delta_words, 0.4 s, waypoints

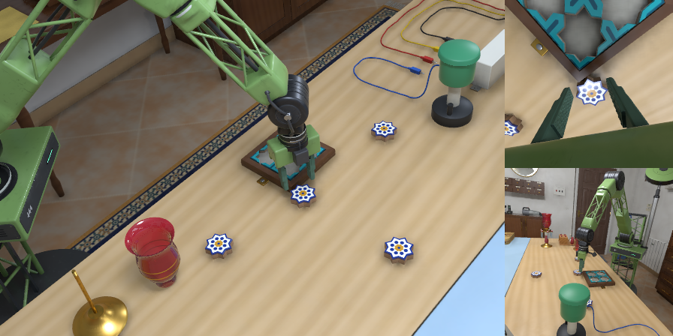R -24 1057 1044, 1 100 0, 92 -1 39, 59. Base. Camera 1098, -9 69 72, 99 13 0

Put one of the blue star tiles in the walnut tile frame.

R down 24 close 21 B500500500
